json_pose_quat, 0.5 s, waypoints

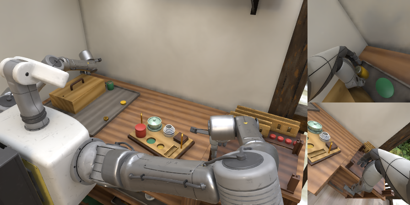R 447 -442 176, 0 0 -100, 100 9 0, 70, tips 12 8 134, 25 94 136, 6 94 135, -11 94 131. L 827 590 49, 2 4 -100, -47 -88 -4, 48, tips 13 -19 134, 25 -82 135, 7 -83 135, -11 -43 72. Base. Camera -247 -572 866, 71 41 -57, 49 -87 -2
{"right": {"position": [0.447, -0.442, 0.176], "rotation": [0.001, 0.673, 0.739, 0.001], "gripper": 0.070, "thumb": [0.012, 0.008, 0.134], "index": [0.025, 0.094, 0.136], "middle": [0.006, 0.094, 0.135], "ring": [-0.011, 0.094, 0.131]}, "left": {"position": [0.827, 0.590, 0.049], "rotation": [0.022, -0.970, 0.241, -0.006], "gripper": 0.048, "thumb": [0.013, -0.019, 0.134], "index": [0.025, -0.082, 0.135], "middle": [0.007, -0.083, 0.135], "ring": [-0.011, -0.043, 0.072]}, "base": [0.000, 0.000, 0.000]}

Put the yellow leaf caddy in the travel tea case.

{"right": {"thumb": [0.011, 0.007, 0.134], "middle": [0.006, 0.093, 0.135]}, "left": {"gripper": 0.033, "thumb": [0.014, -0.025, 0.134], "index": [0.025, -0.072, 0.135], "middle": [0.007, -0.075, 0.135]}}
